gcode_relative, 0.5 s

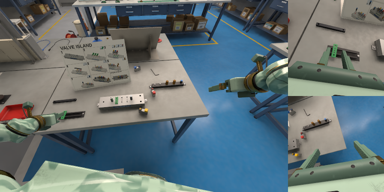R 511 -297 241, 54 12 -83, 20 -98 -1, 110. L 355 532 64, 68 18 -71, 26 -97 0, 36. Base. Camera 135 11 602, 61 9 -78, 15 -99 0

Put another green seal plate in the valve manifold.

T2 G91 G1 X0.1 Y1.3 Z-31.5 A0.0 B0.0 C0.0 S36.3
